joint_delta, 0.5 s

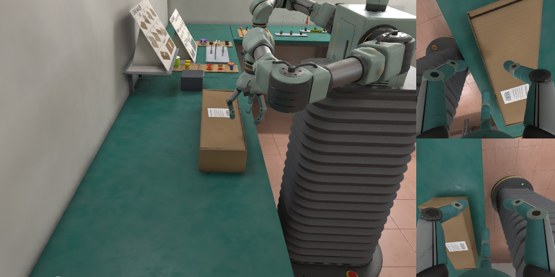R joints 110 64 -107 134 -115 102 66, 353 -288 990, 0 0 -100, -87 50 0, 74, tips 0 -45 147, 39 23 147, -39 23 146. L joints 82 37 -81 124 -138 121 60, 419 139 957, 8 1 -100, 96 26 8, 75, tips 0 45 147, 40 -23 147, -40 -23 146. Torso joints 371. Base. Camera 517 1128 1436, 2 -86 -50, -100 -4 2

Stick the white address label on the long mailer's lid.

R499499499498499499499499t500500500i500500500m501500500 L509771559589599518459499t500500500i500500500m501500500 B500500500
